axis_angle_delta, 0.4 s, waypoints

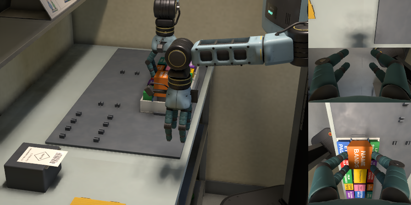R 473 -104 147, 0 0 -100, 87 -49 0, 50, tips 19 -33 131, 19 34 131, -19 33 131, -19 -33 131. L 559 260 135, 0 0 -100, -51 -86 0, 49, tips 19 33 131, 19 -32 131, -19 -32 131, -19 32 131. Base. Camera 992 1365 810, -28 -85 -45, -95 31 0

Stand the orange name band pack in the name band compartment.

right position: -0.1 -0.1 -3.9; rotation: -0.72 0.28 0.64 0.8; gripper: 3.5; thumb: 0.0 0.4 -0.1; index: 0.0 -0.6 -0.1; middle: 0.0 -0.6 -0.1; ring: 0.0 0.6 -0.1
left position: 0.0 0.0 0.0; rotation: 1.00 0.09 0.02 0.1; gripper: 4.9; thumb: 0.0 0.0 0.0; index: 0.0 0.0 0.0; middle: 0.0 0.0 0.0; ring: 0.0 0.0 0.0
base: 0.0 0.0 0.0
